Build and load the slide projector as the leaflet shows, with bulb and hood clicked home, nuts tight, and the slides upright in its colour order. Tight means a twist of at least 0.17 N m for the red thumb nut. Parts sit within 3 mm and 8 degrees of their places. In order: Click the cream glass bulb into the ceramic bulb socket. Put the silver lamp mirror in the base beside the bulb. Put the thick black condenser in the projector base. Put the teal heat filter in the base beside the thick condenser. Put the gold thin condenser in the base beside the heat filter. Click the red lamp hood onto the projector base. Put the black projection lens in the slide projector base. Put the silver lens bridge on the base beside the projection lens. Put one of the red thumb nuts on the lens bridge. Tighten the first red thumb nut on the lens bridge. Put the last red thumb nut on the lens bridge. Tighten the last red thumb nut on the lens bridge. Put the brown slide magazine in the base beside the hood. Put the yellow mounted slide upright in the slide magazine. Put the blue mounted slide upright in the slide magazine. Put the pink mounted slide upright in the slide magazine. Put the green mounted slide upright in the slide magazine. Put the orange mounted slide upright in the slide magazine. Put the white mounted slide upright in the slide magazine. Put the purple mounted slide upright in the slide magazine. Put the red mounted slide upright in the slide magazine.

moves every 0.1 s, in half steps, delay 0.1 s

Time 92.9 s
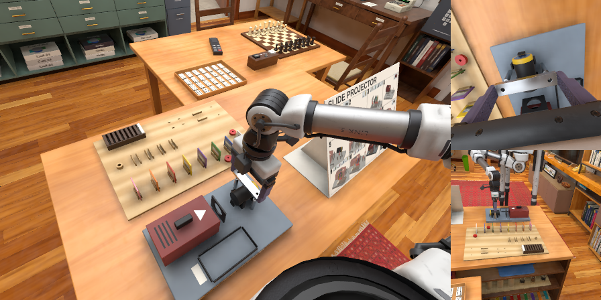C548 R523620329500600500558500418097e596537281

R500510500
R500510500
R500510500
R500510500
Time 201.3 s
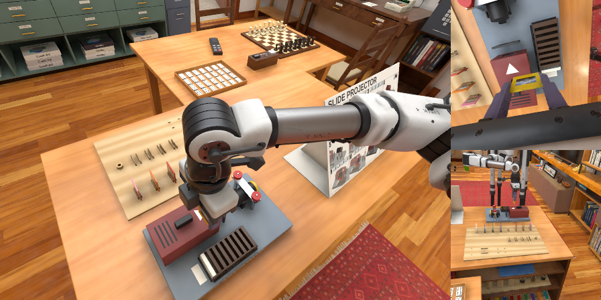C548 R498607298499600501559501419049e589549309

R517546446
R510550467
R505546482
R501536494
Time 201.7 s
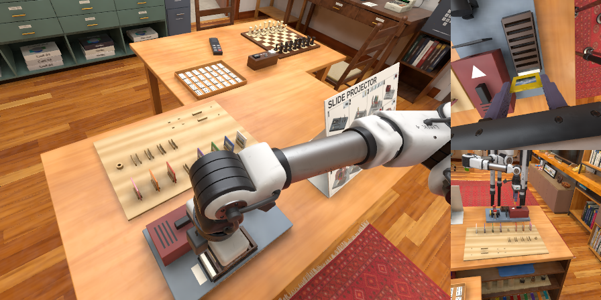C548 R502616286500600501559501419049e590553309

R501526498
R500514500
hold
hold
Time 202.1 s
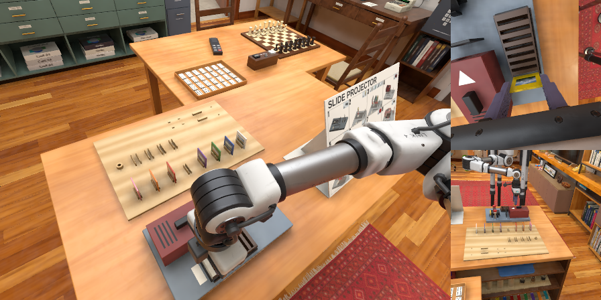C548 R502622285500600500559500419049e590556309

hold
R500502500503502499500
R498506499
R498508499
R499510502
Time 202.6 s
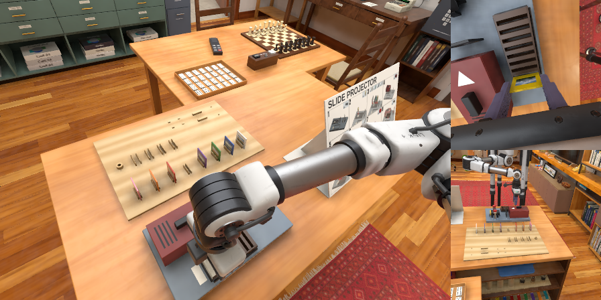C548 R502623285500600502558501418049e589556309

R500510500
R500510500
R500510500
R500510500
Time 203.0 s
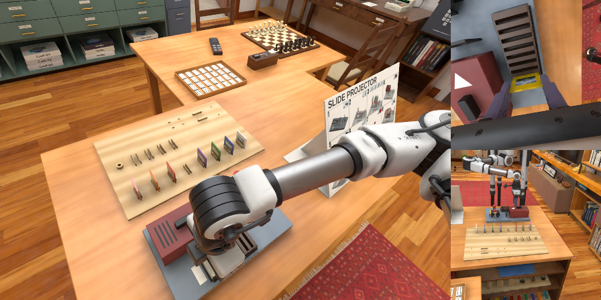C548 R502625285500600502558501418049e589557309

R500510500
R500510500
R500510500
R500510500
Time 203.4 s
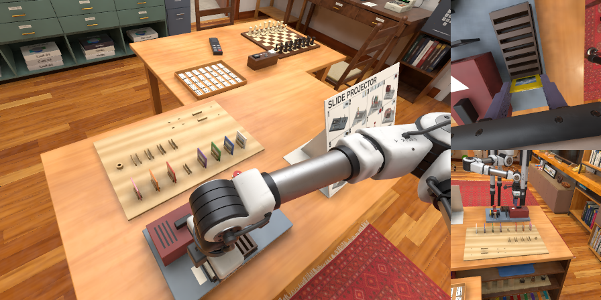C548 R502628285500600502558501418049e589558309

R500508500
hold
R500500500500500500514
R500500500500500500511
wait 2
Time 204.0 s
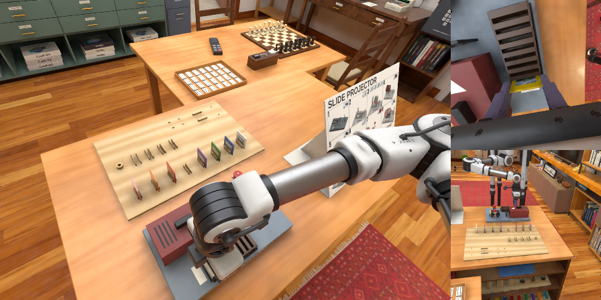C548 R502629285500600501558501418049e588559309

hold
hold
hold
hold
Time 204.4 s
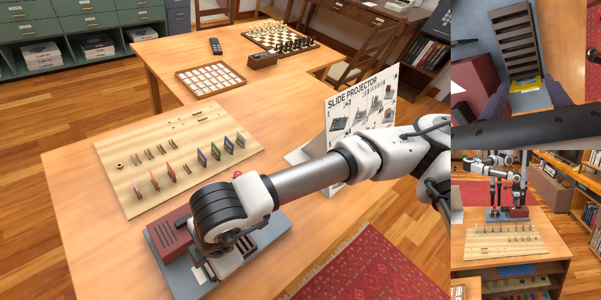C548 R502629285500600501558501418060e588559309

R500486500
R499470502500500500506
R504458513
R512454529
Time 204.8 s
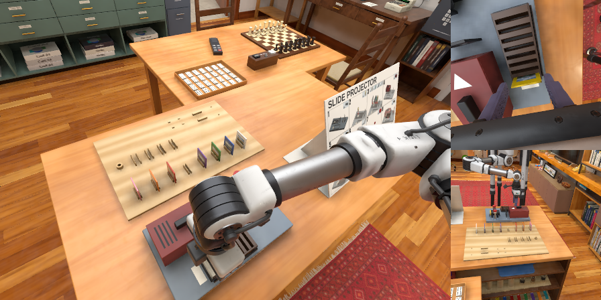C548 R502624285500600501558501419060e589557309

R524460558
R533474580
R532486595
R529492601e538504483
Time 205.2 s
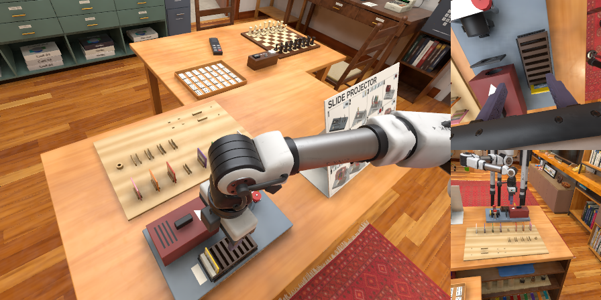C548 R508617299500600501558501419066e597552306

R523494604
R517496606500500500500
R511496605
R508494607
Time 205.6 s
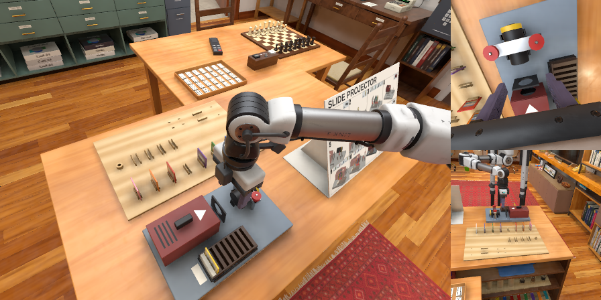C548 R512615322500600500558501419066e602552304

R505494608
R503494607
R499496607500498500500
R497498606
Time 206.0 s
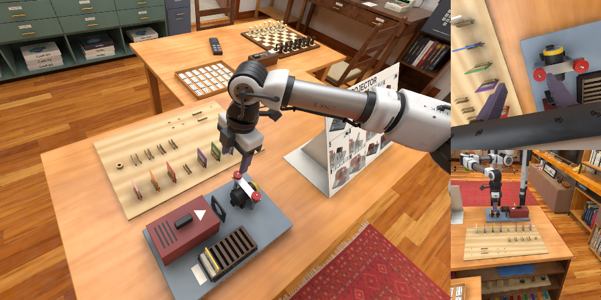C548 R514614345500600500558500419066e597552306

R493504605
R493510600
R493520587
R494532569
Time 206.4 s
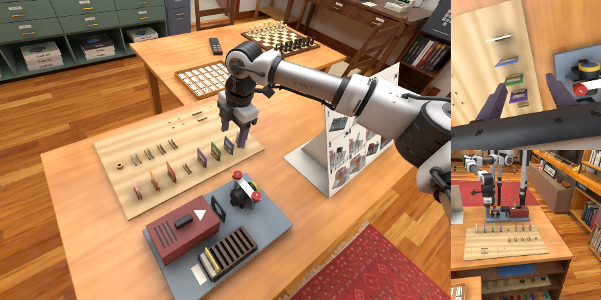C548 R513615367499600499559500419066e585553310

R495540545
R496542525
R499538511
R499526502
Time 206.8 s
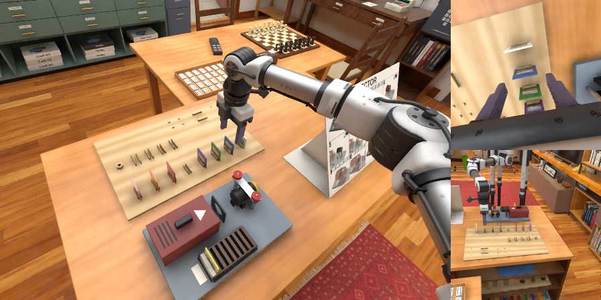C548 R512623376500600500559500419066e577557312

R498514499
hold
hold
hold
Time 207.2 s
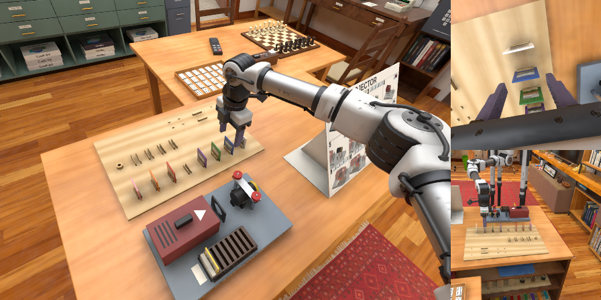C548 R512626376500600500559501419066e577559312

R502510501e499512502
R501520503
R501526503
R500524500
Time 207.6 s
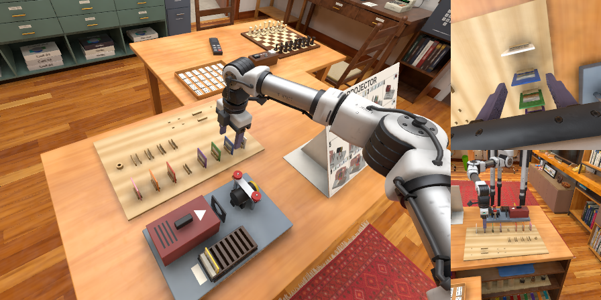C548 R512629376499600500559501419066e577562312

R501524498
R500516500
R499508502
hold
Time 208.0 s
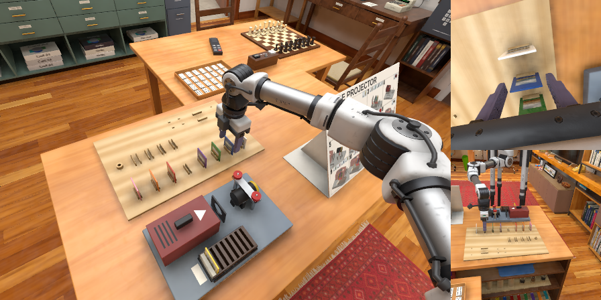C548 R512633376500600500559501419066e576564312

hold
R501500498500502500479
hold
hold
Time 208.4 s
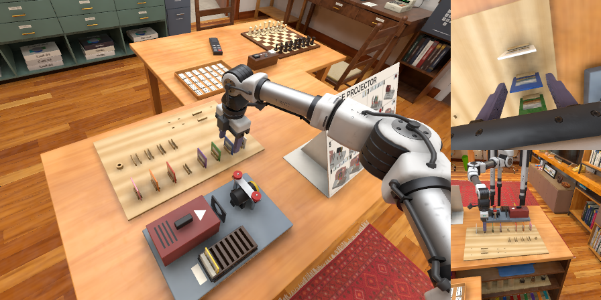C548 R512633376500600500558501419066e576564312

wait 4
R500500500500500500495
hold
hold
R500486500
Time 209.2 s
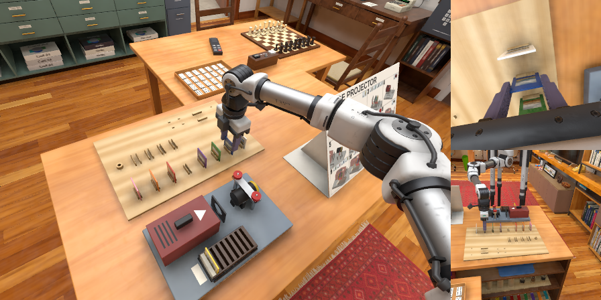C548 R512633376500600500558501419049e576564312

R499468497
R497452487
R491444473
R482444448
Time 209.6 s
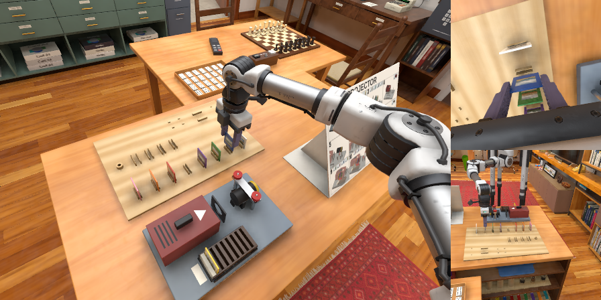C548 R512626374499600501558501419049e578561312

R476450425
R473458409
R473468400
R475474397
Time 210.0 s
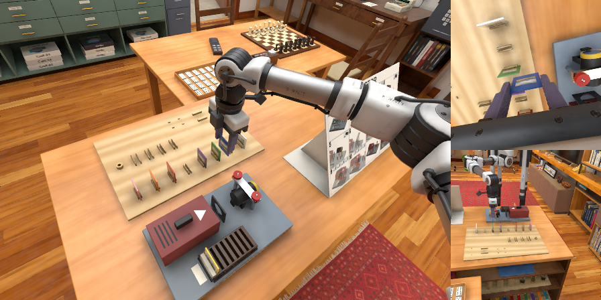C548 R506615357500600501558501419049e584554311

R481478393
R488480393e525488490
R492480393e522490491
R499480394e522490491
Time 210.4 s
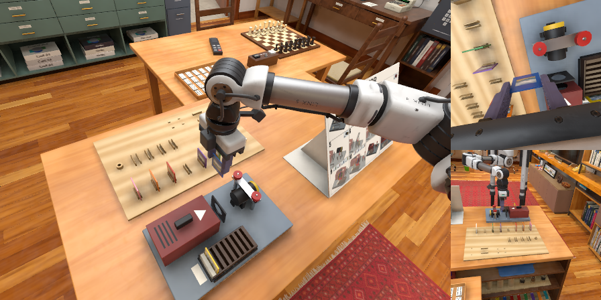C548 R503611334500600501558501419049e590550309

R504482392e518488491
R505488390500502500500e515488492
R507492391e510490494
R508500394e506494497
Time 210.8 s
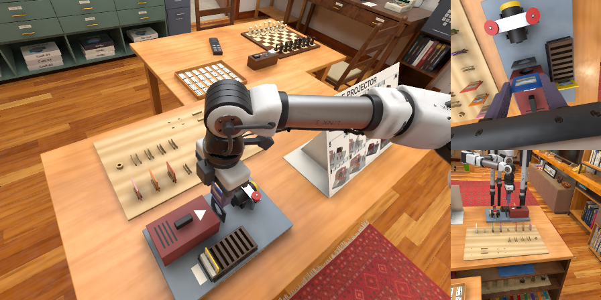C548 R503607311500600502558502418049e594547307

R507512400e497504501
R503530416e493514505
R503542434e490518506
R503548459
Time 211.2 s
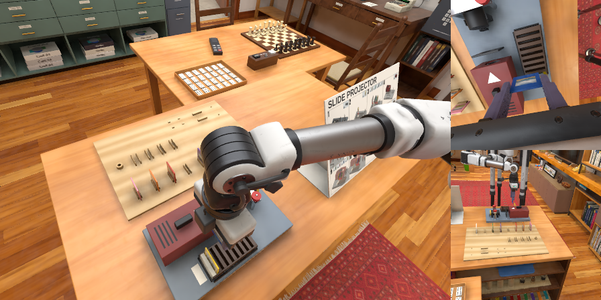C548 R505612291500600502557501418049e594547307

R502546479
R500538491
R499526497
R500512500
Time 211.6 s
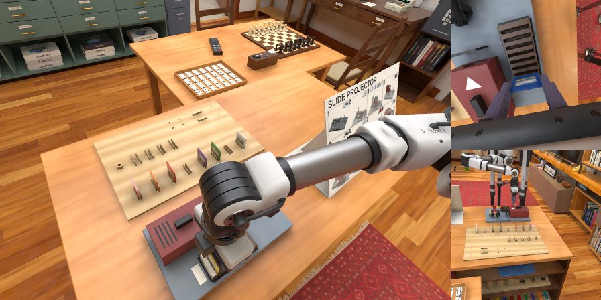C548 R505621287500600501557501418049e593552308

R500504500
hold
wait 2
R500504500
R502508501498500499500
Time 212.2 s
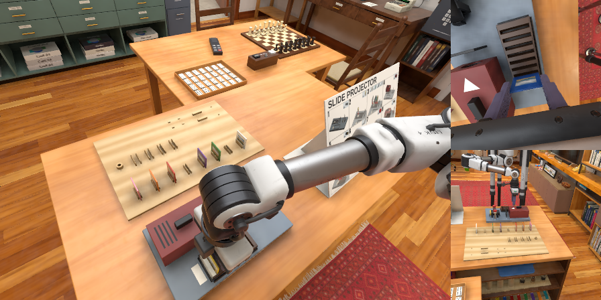C548 R505622287500600501557501418049e593553308

R500510500
R500510500
R500512500
R500512500
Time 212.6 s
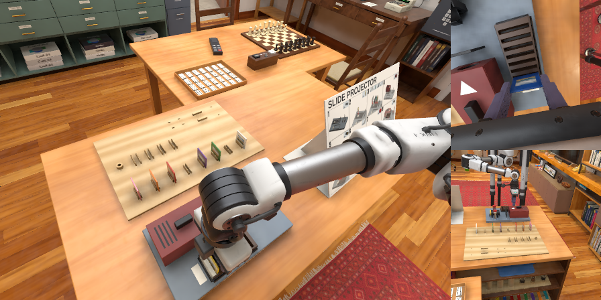C548 R505624287500600500557500418049e592554308

R500510500
R500510500
R500510500
R499510502
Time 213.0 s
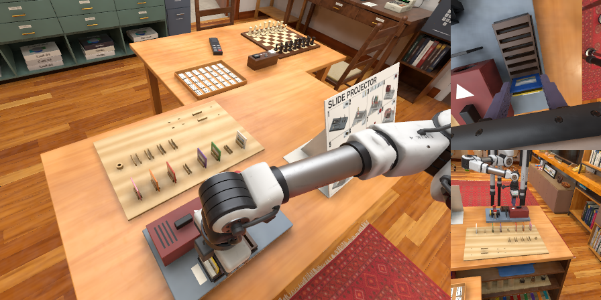C548 R505627287500600500557500418049e592555308

R500512500
R500510500
R500506500
R500502500500500500514
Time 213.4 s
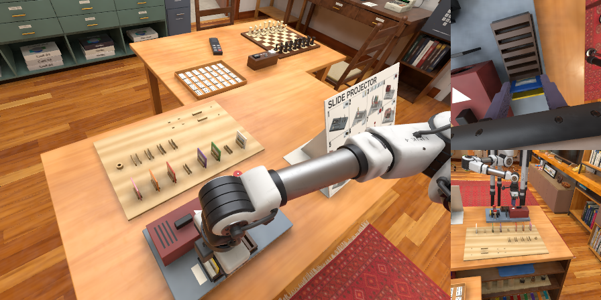C548 R505629287500600501557500418049e592556308

R500502500500500500511
hold
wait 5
R500500500
hold
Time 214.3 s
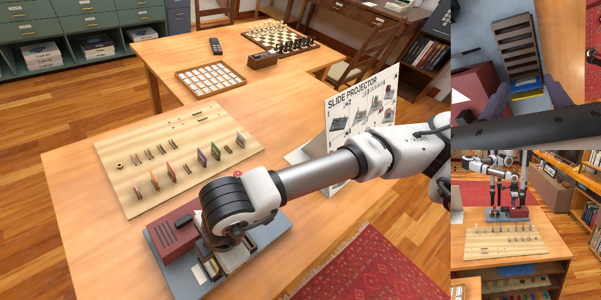C548 R505629287500600501557500418060e592556308

hold
hold
hold
R500484500
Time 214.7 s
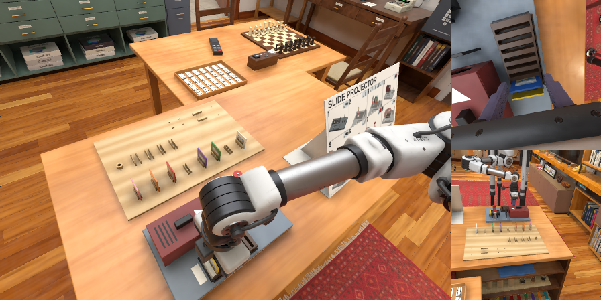C548 R505629287500600501557500418060e592556308

R499466502500500500506
R496448503
R488438510
R465440529
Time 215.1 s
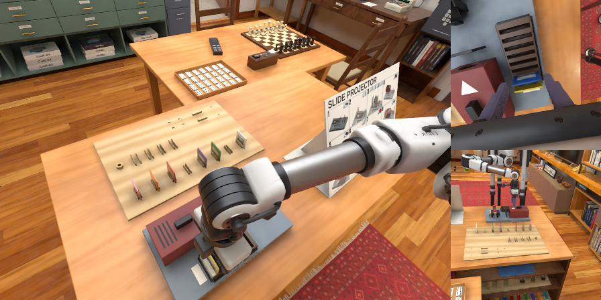C548 R505622287500600501557500418060e592552308

R439450548
R422476559
R414498566
R413510568
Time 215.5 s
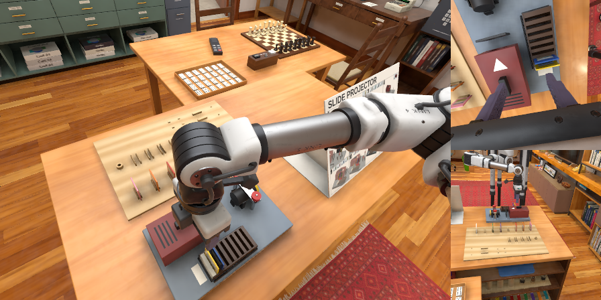C548 R493612296500600500557500418066e582548311

R412512570502498501500
R412514570
R412514570
R413514568
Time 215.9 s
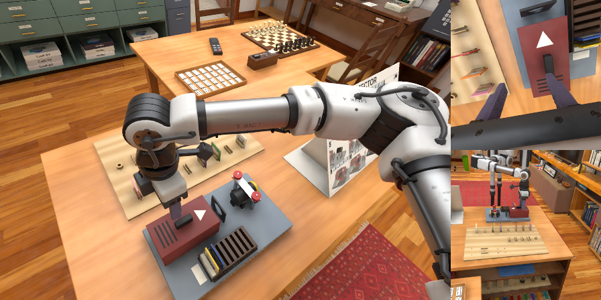C548 R474614311500600500558500419066e565550314

R416514567
R426520561
R438526551
R454534537
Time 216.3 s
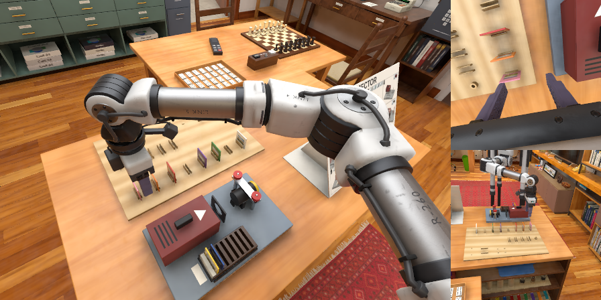C548 R456616325500600500558500419066e546553313

R470538523
R487536511
R496528503
R499516502
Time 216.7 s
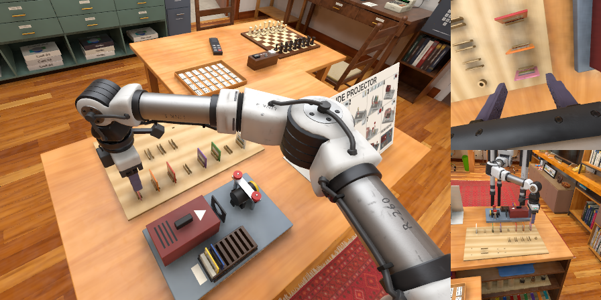C548 R449624330500600500558500419066e538557311

hold
R500500500
hold
R500502500
R502510496
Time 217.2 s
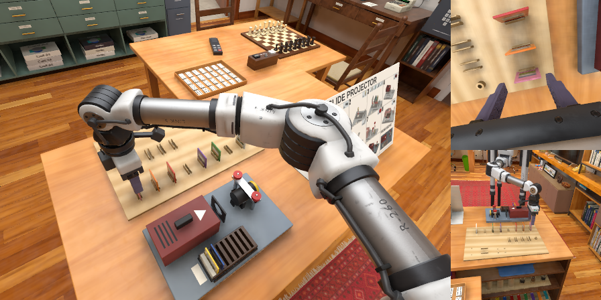C548 R449626331500600500558501419066e537558311

R501520494499498502500
R500526496
R501530498
R500526500
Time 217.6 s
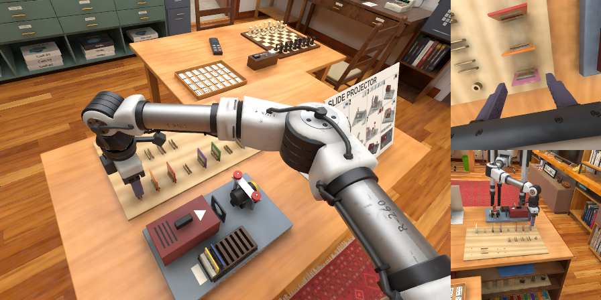C548 R449629330499600500559501419066e538560312

R500518500
hold
R500502500
R500500500500500500479
